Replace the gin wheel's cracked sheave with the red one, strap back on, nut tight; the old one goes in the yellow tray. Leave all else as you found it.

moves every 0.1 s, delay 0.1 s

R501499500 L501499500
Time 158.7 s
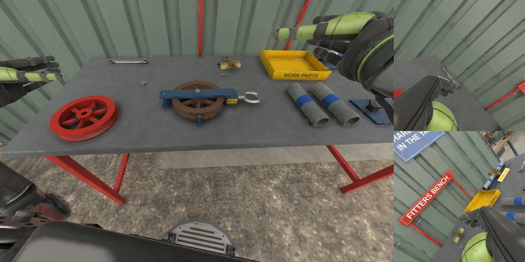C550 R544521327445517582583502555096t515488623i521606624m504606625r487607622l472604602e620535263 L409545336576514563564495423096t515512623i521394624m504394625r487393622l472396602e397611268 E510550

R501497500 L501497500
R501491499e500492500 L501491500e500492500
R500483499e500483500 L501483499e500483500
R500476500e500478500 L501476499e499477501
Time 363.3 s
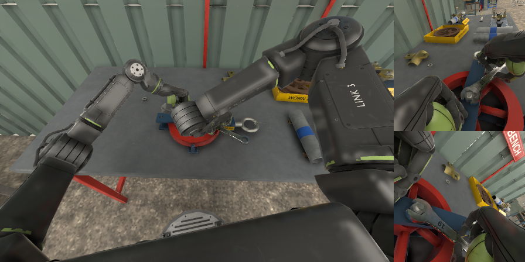C553 R515606331525597508553480583005t517533607i518562607m507545563r490543556l478541551e557534321 L486605345527588461416502446000t521456580i519461620m506456575r490460566l478461560e414584291 E490553

R492499494500509500500t502510494i501495500e486494499 L493520495
R493500496500510500500t501508496i500496502e487495499 L494521496
R495500497499508500500t500495502i498505506m500498511r500497510l501498508e490496499
Rt500495503i498506504m500496509r501496507l502497506
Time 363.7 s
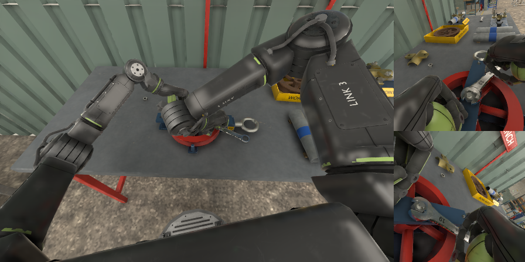C553 R512606328526597503564480574000t518541604i520552604m507545563r490543556l478541551e550531322 L487605346527588461416502446000t521456580i519462620m506456575r490460566l478461560e415584292 E490553

Rm500499509r500499508l501498506 Li498493504
Li498492504
Rr500500502 L493521495
Rr500500501l500500501 Li498492504
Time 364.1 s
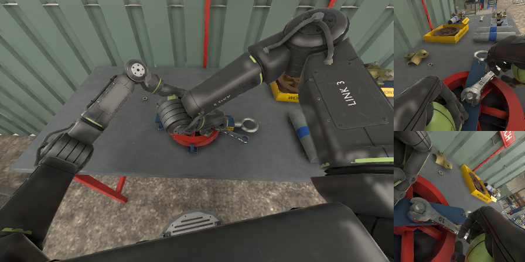C553 R512606328525597502566481573000t518537606i519558607m507543573r490540565l479539558e549531322 L487605346526588461416502446000t521456580i519464619m506456575r490460566l478461560e415584292 E490553

R499498500500499501500t499488500i498512500 L494521496
R499495500501497503500e505490497 Li498490505
R501494501501495504500e509486496 Li497488505
R503497503501494504500t500496500e511486496 Li497486506
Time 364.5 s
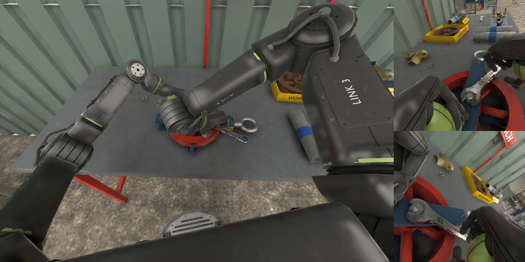C553 R512605328523597504564482575014t517526606i517568608m507543574r490540566l478539559e551529321 L487605346526588461416502446000t521458581i519464619m506456575r490460566l478461560e415584292 E490553

R505499504501494504500e513488496 Li497484506
R505500505500494504500e513489495 Li496483506
R505501505500495504500e515492496 Li496482506
R505501505500495505500e517497497 Li496480506
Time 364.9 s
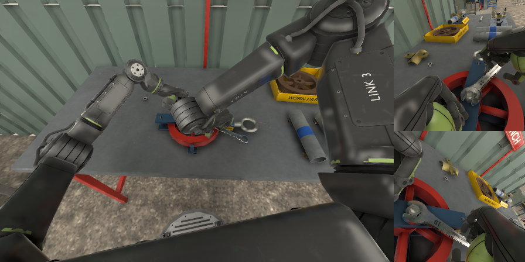C553 R514604329516598506558485580017t517524606i517570608m507543574r490540566l478539559e556524320 L486605346526588461416501447000t521458581i519463620m506456575r490460566l478461560e415584292 E490553

R506501505501495505500e518498497 Li496479506
R506501506501495504500 Li495478506
R505501506500495504500 Li495477507
R505500506500495504500 Li495475507
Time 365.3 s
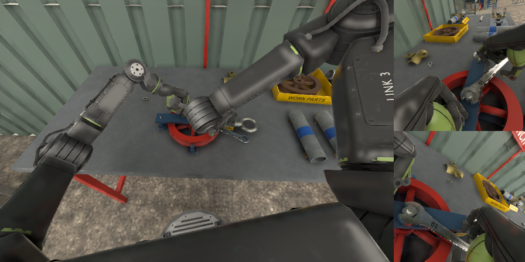C553 R517605332508599508552489585017t517524606i517570608m507543574r490540566l478539559e565523318 L486605346526588461415502447000t521458581i519462621m506456575r490460566l478461560e415584292 E490553

R505503504501496503500 Li495475507
R502506503
R500509502500499500500 Li495474507
R499509501 Li495473507
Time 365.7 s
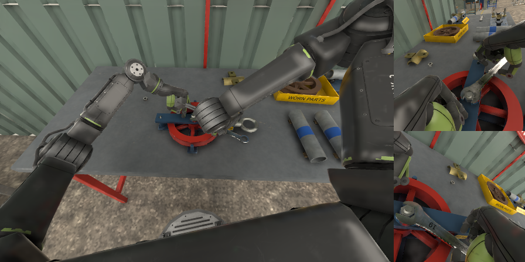C553 R518607333505599509549489587017t517524606i517570608m507543574r490540566l478539559e568524318 L486605346526588461416502447000t521457581i519462621m506456575r490460566l478461560e415584292 E490553

R499508501 L498522498i494471507
Li494471507
L498522498i494470507
Li494469507
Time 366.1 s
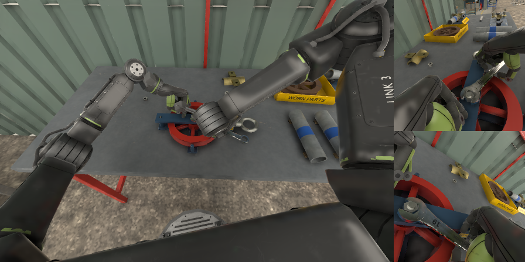C553 R518609332506599509548489587017t517524606i517570607m507543574r490540566l478539559e568526319 L486604346526588461415502447000t521457581i519461621m506456575r490460566l478461560e415584292 E490553

Li494468507
R500501502t500511500i501489500 Li494467507
R500503502t500504499i501496499 Li494466507
Rt501510496i502491496m500500497r500500497l501501498 L499522498i494465507
R501503502t502514493i503488493
R501503502t502516493i503487493m500500497r500500497l501501497 L499522498i493464506
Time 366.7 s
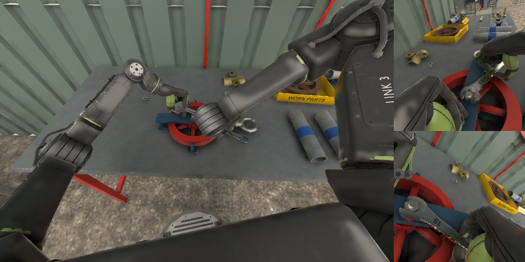C553 R518609333506599509548489587008t517530605i518563606m507543573r490540565l479539559e568526319 L486604346526588461415502447000t521457581i518460622m506456575r490460566l478461560e415584292 E490553

Ri502487494m500500497r500500497 Li494466506
Rt501515494i501486494m500500497l500500498 L500522499i494466506
R500502502m500500497r500500497l500500498 Li494465506
Rm500500497l500500498
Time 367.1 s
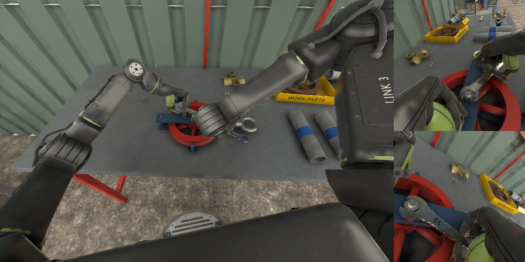C553 R518610333506599510548489587004t518534605i518562606m507543568r490540561l479540555e568526319 L486604346526588461415502447000t521456581i518458622m506456575r490460566l478461560e415584293 E490553

Rt502514493m500500497r500501497l500501498 Li493464506
Li493462505
Rm500500497r500501498l500501498 L500522499i493462505
hold
Rt502513493m500501498r500501498l500501498
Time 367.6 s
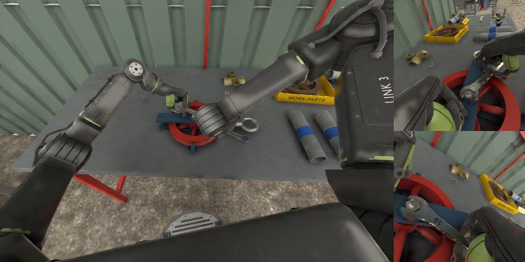C553 R518610333506599510548489587004t517534605i518562606m507544563r490541557l478541552e568526319 L486604346527588461415502447000t521456580i518456623m506456575r490460566l478461560e415584293 E490553

hold
hold
R501500501m500501500r499502499 L500522498
R502498501
R504497502499499500500
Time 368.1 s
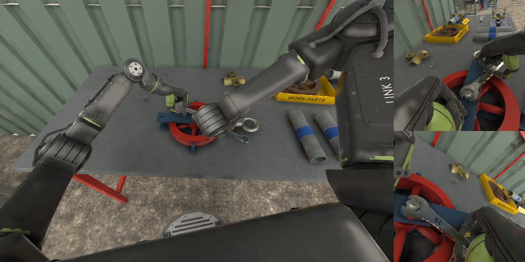C553 R518609332506599510548489587004t518534605i518562607m507545563r490543556l478542551e568526319 L486604346527588461415502447000t521456580i518455623m506456575r490460566l478461560e414584292 E490553

R506497501 L501522499
R507497499500501500500t502512494i503487493
R508497498500503500500t501512494
R508496499 Li494465504
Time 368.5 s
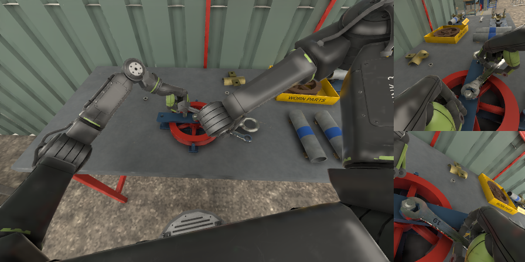C553 R520608332506599509549489587005t519534605i519562607m507545563r490543556l478542551e570525318 L486604346527588461415502447000t521456580i518454624m506456575r490460566l478461560e415584292 E490553

R509496500499499500500 L500521498
R510496499 L500513498
R510494499 L501503498i494466504
R506487500t500511495i500488493 L502493499i494469503
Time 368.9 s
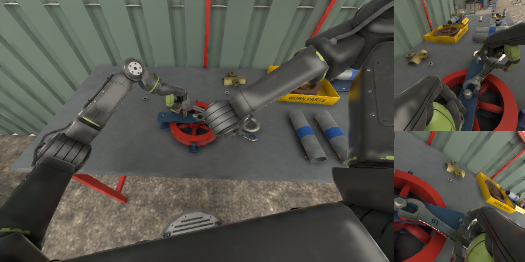C553 R524606331506599509549490587004t518534605i520562607m507545563r490543556l478542551e575524315 L485603345526588461415501447000t521456580i515441627m506456575r490460566l478461560e414583292 E490553

R503479500t501513494i501485492 L502483499i496476500
R501473499t501512495 L501469498i499498500
R502471498 L499461497i502516498
R508472501500501499500t502509497i498487492 L492460498i503522498
